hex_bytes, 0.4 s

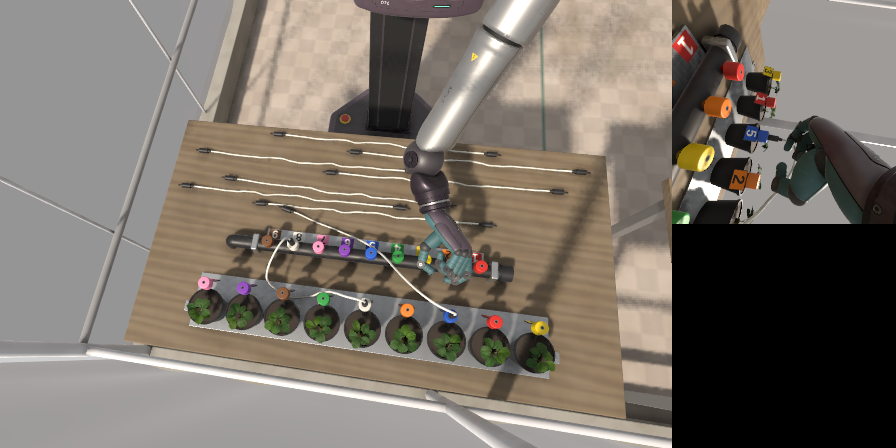R 142 764 134, -38 49 -78, 84 -18 -52, 9, tips 18 30 107, 17 65 108, 6 43 74, -10 41 66, -22 39 60. Base. Camera 909, -7 95 32, 100 7 0

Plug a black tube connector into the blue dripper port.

7ED36F859B07944AE7E72800800800800800800800800800800800800800800800800800800
